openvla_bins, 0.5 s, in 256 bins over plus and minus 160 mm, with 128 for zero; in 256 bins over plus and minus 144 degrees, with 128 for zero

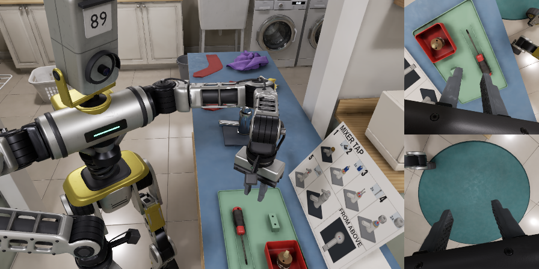R -215 355 684, 1 79 61, 77 39 -51, 58. L 136 152 779, 0 79 61, -82 -36 45, 28. Base. Camera 882, 0 -79 -62

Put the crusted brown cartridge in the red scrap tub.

done
